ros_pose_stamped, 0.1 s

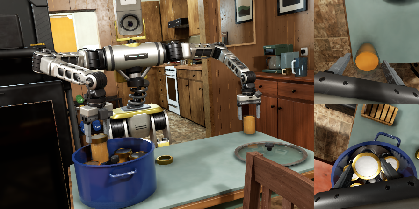R 472 -264 199, -11 -8 -99, -52 85 -1, 70. L 248 537 103, -1 0 -100, -25 -97 0, 84. Base. Camera 1525 -345 492, -94 28 -18, 30 95 -9
right_pose: {position: {x: 0.4716, y: -0.2640, z: 0.1995}, orientation: {x: 0.268, y: -0.961, z: 0.025, w: 0.066}}
right_gripper: {position: 0.0698}
left_pose: {position: {x: 0.2477, y: 0.5375, z: 0.1032}, orientation: {x: 0.992, y: -0.128, z: -0.004, w: 0.002}}
left_gripper: {position: 0.0842}
base: {forward: 0.0000, left: 0.0000, turn_left: 0.000}

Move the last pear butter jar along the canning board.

right_pose: {position: {x: 0.4710, y: -0.2635, z: 0.1628}, orientation: {x: 0.268, y: -0.961, z: 0.021, w: 0.064}}
right_gripper: {position: 0.0546}
left_pose: {position: {x: 0.2468, y: 0.5376, z: 0.0999}, orientation: {x: 0.992, y: -0.128, z: -0.002, w: 0.002}}
